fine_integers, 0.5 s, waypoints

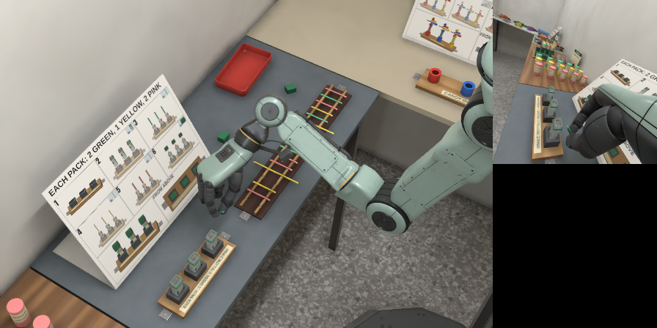R 580 107 110, -6 30 -95, 62 76 20, 0, tips 18 47 148, 22 66 150, 8 52 83, -13 50 73. Base. Camera 132 928 1449, 26 -57 -78, -90 -43 1
58038,10653,10999,-9570,-28051,-3999,0,1850,4662,14816,2194,6627,14958,798,5213,8290,-1322,4966,7290,0,0,0

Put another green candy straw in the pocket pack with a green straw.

60082,18098,12918,-10653,-24167,-4429,47,1888,4934,14734,2188,6484,14956,793,5211,8277,-1320,4968,7281,-2,0,-5
